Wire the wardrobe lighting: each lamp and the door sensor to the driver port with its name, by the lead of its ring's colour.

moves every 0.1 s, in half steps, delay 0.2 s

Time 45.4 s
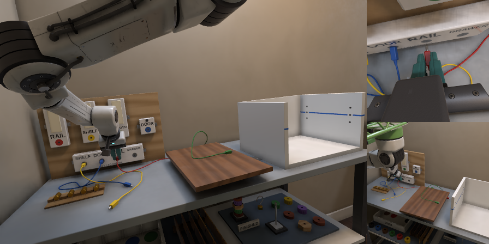C509 R421563434483582555595500530011e439483326

R499502504
R498506508
R499510512e496502514
R498510514e496502515
R496506514e498504514
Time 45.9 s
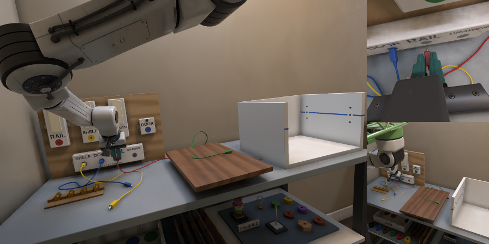C509 R421564435483582555595500530011e439483327

R496502514e499502512
R496500514e498502514
R493500517e498502516
R494500523e497502518
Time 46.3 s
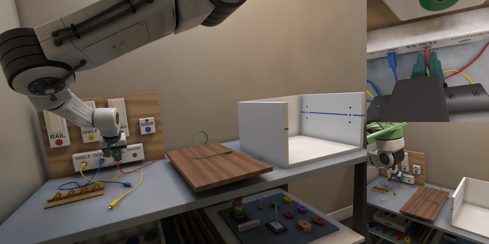C509 R420565438483582554595500530011e438483331

R493500525e497502520
R493500525504500501500
R491498525
hold
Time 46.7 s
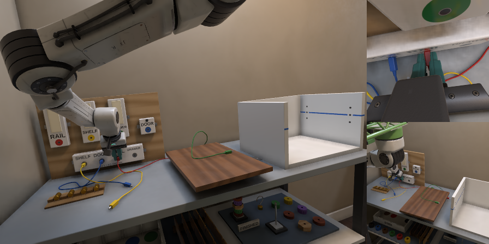C509 R420566440484583553595500530011e438483333

R492498523
R496498515
R498498508
R498498506
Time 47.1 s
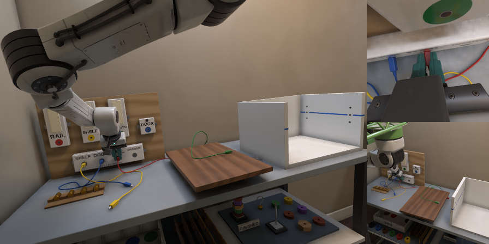C509 R420566440484584552595500530011e437483334

hold
hold
R501498504
R502498501
hold
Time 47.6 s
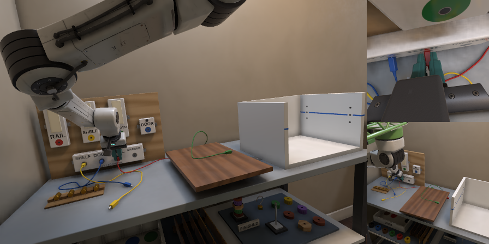C509 R420566440483583553595500530011e438483333

hold
hold
R501498502502500501515
hold
hold
